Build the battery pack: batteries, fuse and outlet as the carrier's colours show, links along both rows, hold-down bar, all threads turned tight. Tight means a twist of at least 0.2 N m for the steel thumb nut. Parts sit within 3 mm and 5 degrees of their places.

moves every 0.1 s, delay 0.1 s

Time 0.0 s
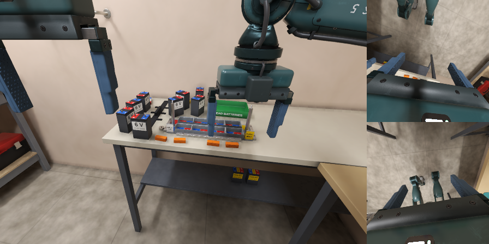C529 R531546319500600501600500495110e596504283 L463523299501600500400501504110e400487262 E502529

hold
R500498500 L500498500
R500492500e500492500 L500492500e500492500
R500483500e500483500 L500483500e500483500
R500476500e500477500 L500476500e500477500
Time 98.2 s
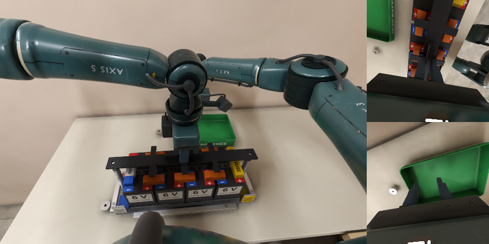C542 R512606373500600500600500500044e563538320 L502585310500600500508500400014e430514295 E490542

L500511500500500499500
L500512500
L500511500
hold
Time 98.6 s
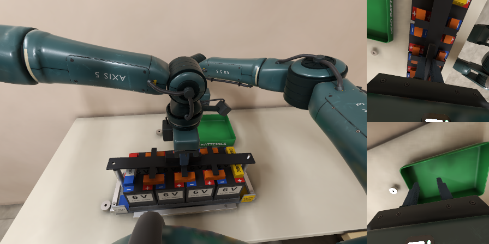C542 R512606373500600501600500499044e564538320 L502587311500600500508500400014e430515296 E490542

hold
hold
L499503500e501498499
L499495500
L500488500
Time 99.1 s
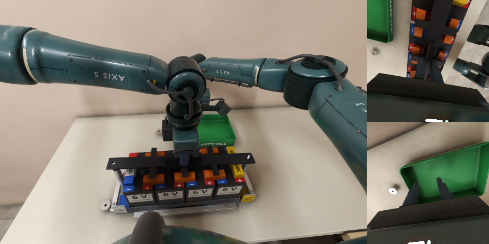C542 R512606373500600501600500499044e563539320 L502587310500600500508500400014e430515296 E490542

L500483500
L500489500
hold
hold
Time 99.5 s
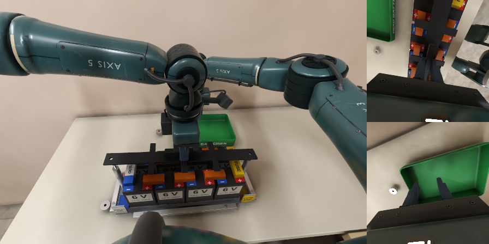C542 R512606373500600500600500500044e563538320 L502582310500600500508500400014e430512294 E490542

hold
L500505499500499498500
L500511499500499497500
L499513500
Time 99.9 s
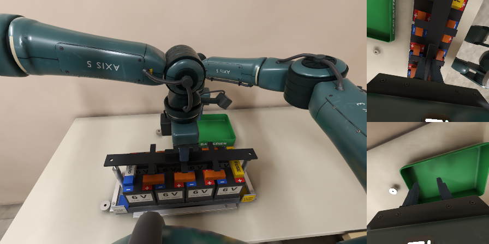C542 R512606373500600500600500499044e563538320 L501583310502600500509499400014e429513294 E490542

L500511500
L500510500
L500511500
L500507500
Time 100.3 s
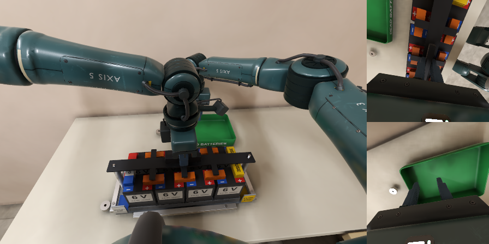C542 R512606373500600500600500499044e563538320 L501588310503600500509499400014e428515295 E490542

hold
hold
R491499499500499500500 L499502500500500500510
R483497498500497500500 L499501500
R478498497500496500500 L500500500
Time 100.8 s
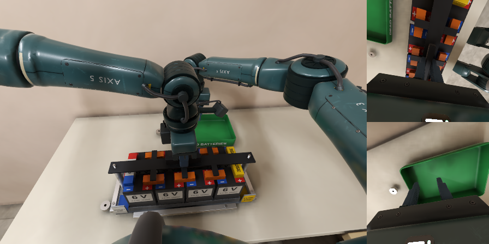C542 R510606373500600501600500500044e562538320 L501589310504600500509500400015e428516295 E490542

R478499496500496500500 L500496499
R478500496500496500500 L497486498
R477500496500496500500 L491477497500500500521
R477501496500496500500 L476472493
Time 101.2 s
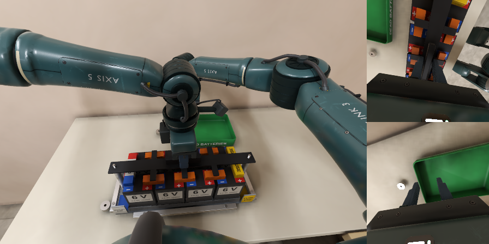C542 R501605371500600500600500506044e555539320 L501587310503600500509500400024e427515295 E490542

R476501495500495500500 L460474487500500501500
R469502494500494500500 L447482483e451488475
R462502493499493500500 L442491481499500502500
R463502493499493500500 L439496480
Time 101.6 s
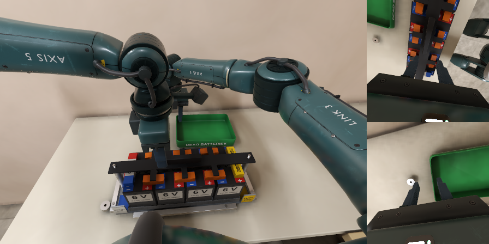C542 R491606369500600500599500513044e545540319 L486577305503600500509500400045e413510288 E490542

R471502495500495500500 L439499480500500502500
R484501497 L440505481
R494500499 L444516482e455515458
L458535486499500501500
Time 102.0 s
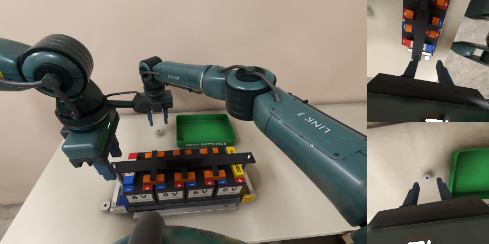C542 R478607367500600499598500520044e532542316 L462576297501600501509501400045e390512273 E490542

R500500500500499500500 L474550491
L487556496
R500500500500500500500 L495552499
R501500500 L499542500e505517511
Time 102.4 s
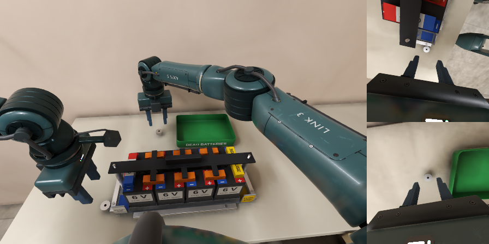C542 R478606367500600500598500521044e532542316 L449594293501600500509500400045e381523265 E490542

L501528501
L501514501
L500505500
hold
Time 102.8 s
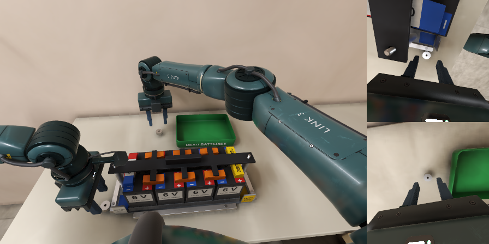C542 R478606367500600500598500520044e532542316 L449607293500600500509500400045e382528268 E490542

hold
R500513500
R499526499
R499531498 L500500500
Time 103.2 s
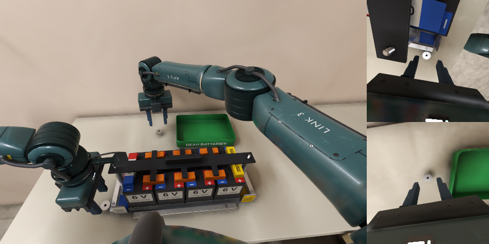C542 R478608367500600500598500520044e532543316 L448607293500600500509500400045e382528268 E490542

R499526499501500501460
R500516500501500501460
R501507500500500500460
R500501500500500500464
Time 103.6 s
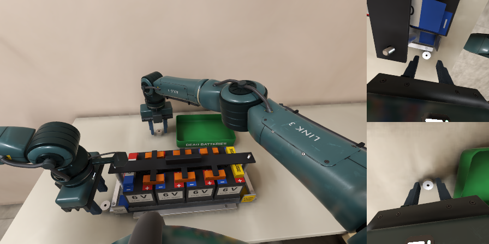C542 R478618367500600500598500520040e531549315 L449607293500600500509500400045e382528268 E490542

hold
hold
hold
hold
R504487497500499500500 L500513502
